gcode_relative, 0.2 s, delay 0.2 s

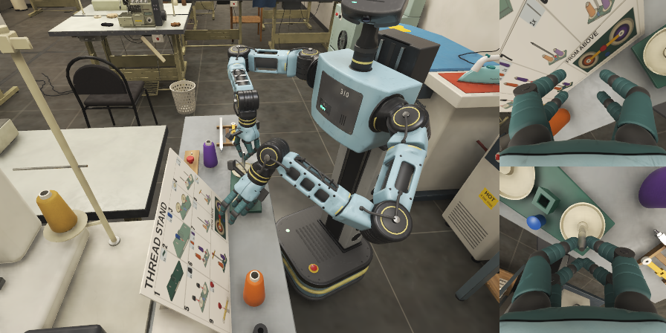R 378 -128 94, 0 0 -100, 28 -96 0, 6, tips 18 -12 130, 19 10 131, -19 5 130, -19 -5 130. L 542 140 131, 47 -9 -88, -79 -49 -37, 46, tips 19 31 131, 19 -31 131, -19 -31 131, -19 31 131. Base. Camera 725 631 754, -32 -68 -66, -91 42 1

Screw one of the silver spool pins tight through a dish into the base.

T1 G91 G1 X0.0 Y0.0 Z0.0 A0.0 B0.0 C0.0 S19.6
T1 M100 (thumb) 0.4 -6.8 0.5
T1 M100 (index) 0.0 6.9 0.1
T1 M100 (middle) 0.0 8.1 0.5
T1 M100 (ring) 0.0 -8.1 0.4
